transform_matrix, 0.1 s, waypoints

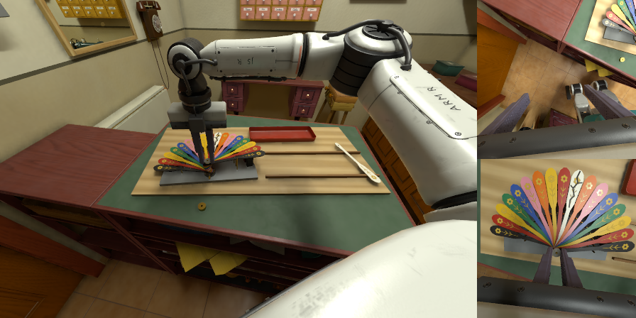R 506 -91 92, 0 0 -100, -36 -93 0, 19. L 382 308 291, 0 0 -100, 0 -100 0, 128. Base. Head -24 44. Camera 145 -33 430, 66 -29 -69, -41 -91 0
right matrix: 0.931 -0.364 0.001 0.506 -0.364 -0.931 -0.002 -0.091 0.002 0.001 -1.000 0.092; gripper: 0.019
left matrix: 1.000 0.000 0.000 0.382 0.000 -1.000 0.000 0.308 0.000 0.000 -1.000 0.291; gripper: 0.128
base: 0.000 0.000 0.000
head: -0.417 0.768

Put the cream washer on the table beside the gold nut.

right matrix: 0.932 -0.363 0.004 0.506 -0.363 -0.932 0.000 -0.091 0.004 -0.001 -1.000 0.102; gripper: 0.000
left matrix: 1.000 0.000 0.000 0.381 0.000 -1.000 0.000 0.309 0.000 0.000 -1.000 0.291
base: 0.000 0.000 0.001
head: -0.415 0.767
